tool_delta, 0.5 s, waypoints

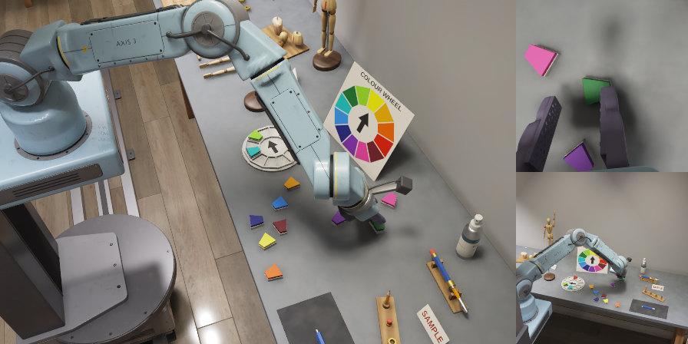R 184 876 635, 53 84 12, 19 2 -98, 39. Camera 1576, -5 75 66, 100 7 0

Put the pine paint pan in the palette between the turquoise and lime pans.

R499507510496501505500
